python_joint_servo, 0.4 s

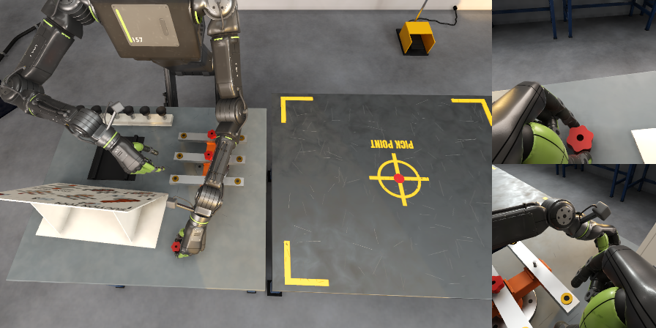R joints 60 36 -71 108 67 -49 50, 442 29 173, -28 49 -82, 88 48 -1, 29, tips 15 16 124, 15 77 125, 6 44 74, -10 40 66, -21 39 60. L joints 43 8 -24 48 42 -41 22, 677 90 17, 7 -57 -82, -99 -13 1, 17, tips 15 -23 124, 15 -66 126, 7 -44 67, -10 -40 59, -21 -40 54. Torso joints 415. Base. Camera 845 345 965, -45 -4 -89, -5 100 -3
right.servo_j([1.049, 0.622, -1.236, 1.887, 1.163, -0.858, 0.874])
right.gripper.move(0.029)
right.move_thumb(0.015, 0.016, 0.124)
right.move_index(0.015, 0.077, 0.125)
right.move_middle(0.006, 0.044, 0.074)
right.move_ring(-0.010, 0.040, 0.066)
right.move_little(-0.021, 0.039, 0.060)
left.servo_j([0.750, 0.133, -0.417, 0.835, 0.730, -0.717, 0.385])
left.gripper.move(0.017)
left.move_thumb(0.015, -0.023, 0.124)
left.move_index(0.015, -0.066, 0.126)
left.move_middle(0.007, -0.044, 0.067)
left.move_ring(-0.010, -0.040, 0.059)
left.move_little(-0.021, -0.040, 0.054)
torso.move(0.415)
base.move(0.000, 0.000, 0.000)

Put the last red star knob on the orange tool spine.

right.move_ring(-0.010, 0.040, 0.065)
left.servo_j([0.741, 0.157, -0.414, 0.949, 0.689, -0.797, 0.461])
left.gripper.move(0.001)
left.move_thumb(0.016, -0.034, 0.122)
left.move_index(0.016, -0.054, 0.123)
left.move_middle(0.007, -0.044, 0.063)
left.move_ring(-0.010, -0.041, 0.057)
left.move_little(-0.021, -0.040, 0.052)
